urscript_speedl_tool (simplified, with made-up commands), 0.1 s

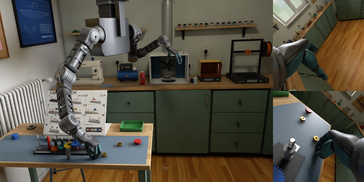R -258 641 1021, -1 100 0, 100 1 -9, 8, tips 16 36 124, 24 59 125, 6 60 125, -10 40 65. L 304 306 1900, 0 100 0, -81 0 58, 96, tips 15 12 123, 21 -106 124, 4 -106 125, -13 -107 122. Base. Camera 660, -1 28 96, 100 5 0

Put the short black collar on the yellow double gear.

right: speedl(in_tool([0.000, 0.000, 0.000, 0.00, 0.00, 0.00]), a=5)
right: rq_move(255)
right: set_thumb([0.004, 0.061, -0.024])
right: set_index([0.000, -0.033, -0.002])
right: set_middle([0.000, -0.029, -0.010])
right: set_ring([0.000, -0.010, -0.021])
left: speedl(in_tool([0.000, 0.000, 0.000, 0.00, 0.00, 0.00]), a=5)
left: rq_move(0)
left: set_thumb([0.000, 0.000, 0.000])
left: set_index([0.000, 0.000, 0.000])
left: set_middle([0.000, 0.000, 0.000])
left: set_ring([0.000, 0.000, 0.000])
set_base([0.000, 0.000, 0.00])
